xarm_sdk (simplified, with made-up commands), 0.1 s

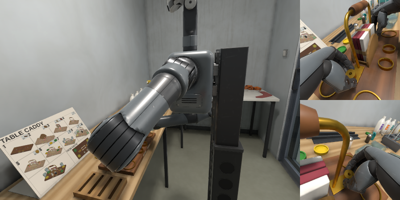R 397 -133 53, 31 16 -94, 61 -79 7, 20, tips 17 28 123, 25 64 125, 6 64 124, -13 42 57. L 400 100 53, -19 -30 -94, -74 67 -7, 20, tips 16 -29 123, 25 -65 125, 6 -65 124, -14 -43 56. Base. Camera 15 722 545, 30 -91 -27, -95 -29 -6
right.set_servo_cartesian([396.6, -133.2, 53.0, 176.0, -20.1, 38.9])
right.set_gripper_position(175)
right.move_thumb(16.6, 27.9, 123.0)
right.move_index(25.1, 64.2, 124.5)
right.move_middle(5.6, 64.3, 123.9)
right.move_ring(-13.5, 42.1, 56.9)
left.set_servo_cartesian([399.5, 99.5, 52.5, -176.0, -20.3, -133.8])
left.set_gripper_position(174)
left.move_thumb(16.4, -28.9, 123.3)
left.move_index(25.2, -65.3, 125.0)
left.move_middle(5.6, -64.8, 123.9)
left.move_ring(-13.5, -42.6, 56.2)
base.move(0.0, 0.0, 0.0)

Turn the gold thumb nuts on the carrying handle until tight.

right.set_servo_cartesian([396.4, -135.4, 54.0, 175.9, -20.2, 34.9])
right.set_gripper_position(56)
right.move_thumb(17.1, 29.4, 123.0)
right.move_ring(-13.5, 43.0, 56.5)
left.set_servo_cartesian([397.8, 96.9, 52.8, -175.8, -20.5, -138.3])
left.set_gripper_position(53)
left.move_thumb(15.8, -30.3, 123.3)
left.move_index(25.2, -64.7, 124.9)
left.move_middle(5.6, -64.7, 123.8)
left.move_ring(-13.3, -41.9, 56.8)
